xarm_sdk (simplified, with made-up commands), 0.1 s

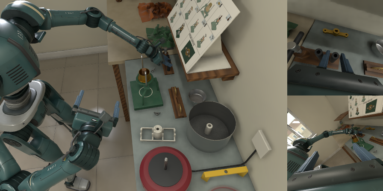R 454 -146 404, -8 98 -16, 91 0 -43, 110. L 675 393 73, 70 17 -69, 24 -97 0, 34. Base. Camera 679 -549 965, -11 61 -79, 99 11 -6
right.set_servo_cartesian([454.4, -146.0, 403.7, -111.0, -62.9, 23.5])
right.set_gripper_position(850)
left.set_servo_cartesian([675.3, 393.3, 73.5, -179.9, -46.0, 13.6])
left.set_gripper_position(259)
base.move(0.0, 0.0, 0.0)

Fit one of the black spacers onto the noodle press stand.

left.set_servo_cartesian([675.8, 393.9, 73.5, -180.0, -46.0, 14.0])
left.set_gripper_position(10)
base.move(0.2, -0.1, 0.0)
